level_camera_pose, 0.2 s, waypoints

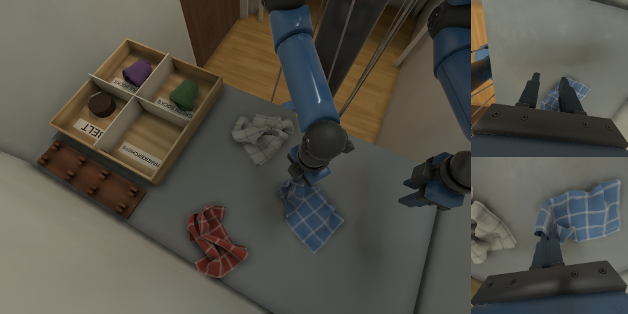R 149 627 193, 0 100 -1, 50 -1 -86, 2. L 376 546 125, 0 100 0, -47 0 -88, 36. Base. Camera 731, -4 93 37, 100 4 0
R537657298500600499550499414002 L594636281500600500453500412036 B500500500

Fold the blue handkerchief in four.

R535661302500600499550499413001
